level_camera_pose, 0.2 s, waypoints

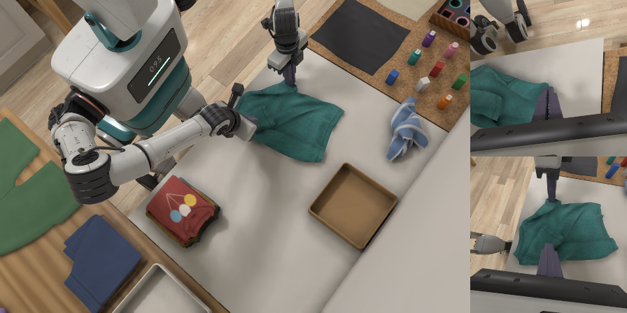R -47 1005 484, 31 87 39, 77 1 -64, 0. L 72 1049 644, 8 99 -7, 66 0 75, 3. Base. Camera 1065, -9 93 35, 100 10 0
R488751371531587539577501436000 L518762411508599493566500575003 B500500500

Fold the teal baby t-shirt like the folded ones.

R497751367532586539577501436000 L518762411508599494565499576002
